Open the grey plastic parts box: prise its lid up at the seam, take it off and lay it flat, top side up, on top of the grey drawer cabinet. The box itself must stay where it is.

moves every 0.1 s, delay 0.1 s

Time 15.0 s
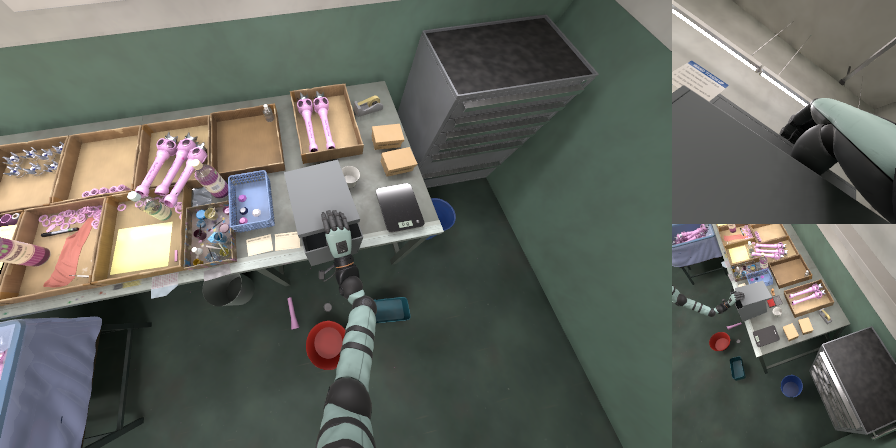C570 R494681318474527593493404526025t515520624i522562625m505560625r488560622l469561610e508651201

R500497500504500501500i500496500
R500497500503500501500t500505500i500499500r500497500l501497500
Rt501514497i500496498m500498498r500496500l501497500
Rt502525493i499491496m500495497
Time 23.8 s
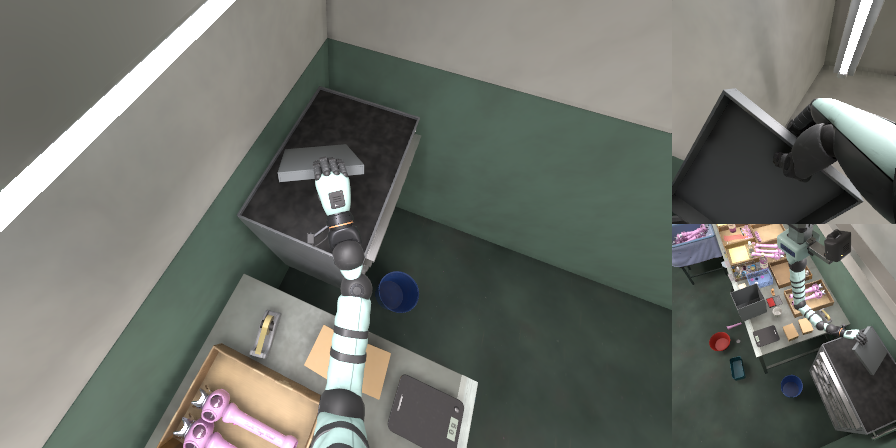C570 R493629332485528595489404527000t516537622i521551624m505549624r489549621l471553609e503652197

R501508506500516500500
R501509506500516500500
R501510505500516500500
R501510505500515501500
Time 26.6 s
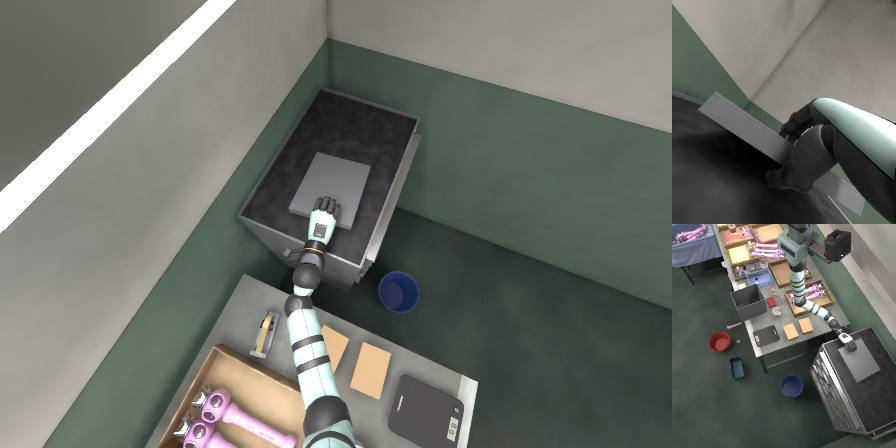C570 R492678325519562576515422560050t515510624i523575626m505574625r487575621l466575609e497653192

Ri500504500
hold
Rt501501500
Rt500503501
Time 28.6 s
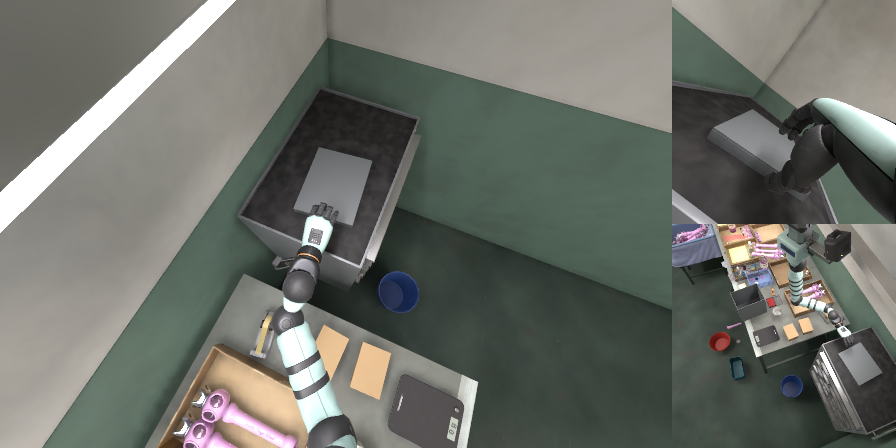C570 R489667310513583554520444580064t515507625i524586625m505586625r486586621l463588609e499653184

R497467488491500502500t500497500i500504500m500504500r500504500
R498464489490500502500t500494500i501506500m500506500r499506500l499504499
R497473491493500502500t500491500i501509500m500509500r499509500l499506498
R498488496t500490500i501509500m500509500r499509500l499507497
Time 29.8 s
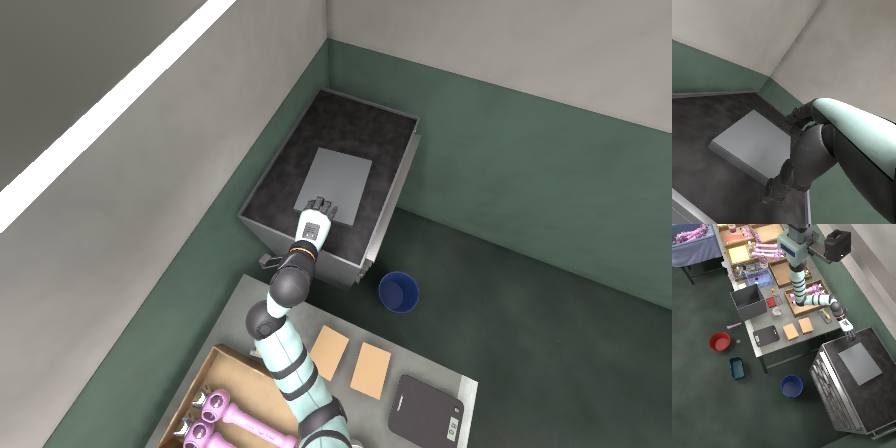C570 R487655305511589544522455587088t514495625i525598626m505598625r485598622l462594607e495652192

hold
hold
hold
hold
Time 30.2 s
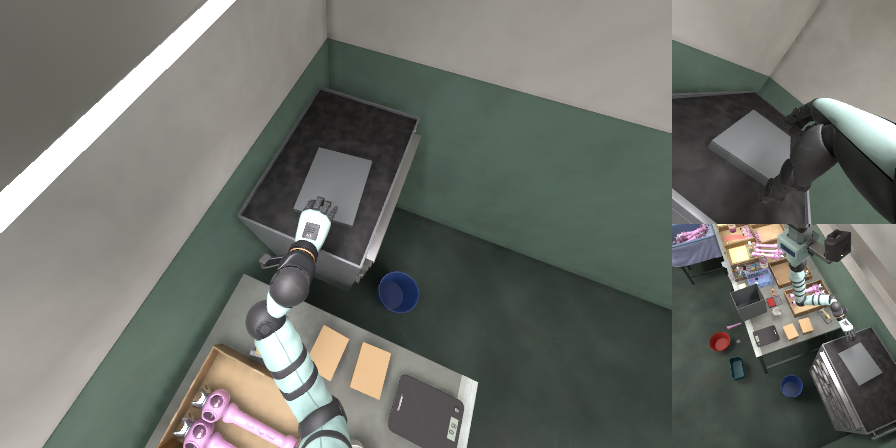C570 R487655305511589544522455587088t514495625i525598626m505598625r485598622l462594607e495652192

hold
hold
hold
hold
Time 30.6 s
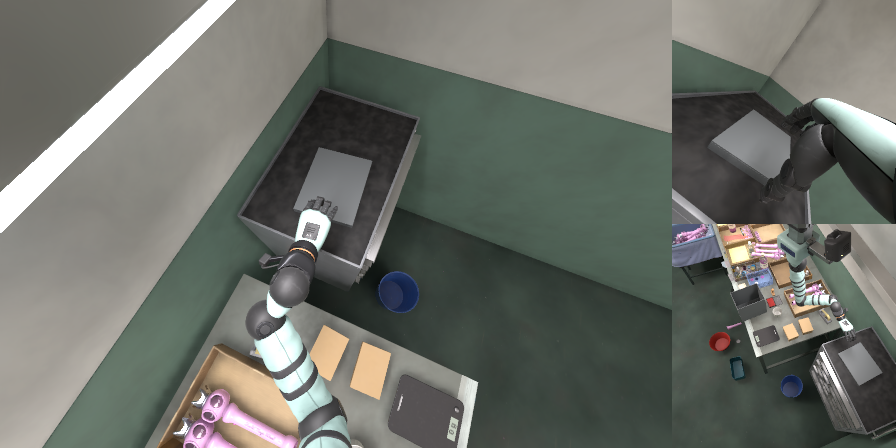C570 R487655305511589544522455587088t514495625i525598626m505598625r485598622l462594607e495652192

done
